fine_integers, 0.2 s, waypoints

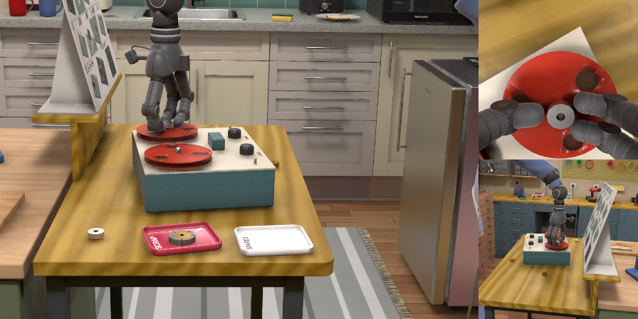R 791 -77 100, 0 -1 -100, -17 -98 1, 27, tips 0 -26 159, 15 24 160, -15 24 160. Base. Camera 355 1443 512, 18 -94 -29, -98 -19 2
79114,-7716,9981,31232,-2734,-18,2730,0,-2569,15883,1517,2428,15981,-1517,2394,15979,0,0,0

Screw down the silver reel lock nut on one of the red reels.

78833,-7781,9914,29703,10129,-70,2730,0,-2642,15799,1517,2418,15989,-1517,2464,15985,2,4,2
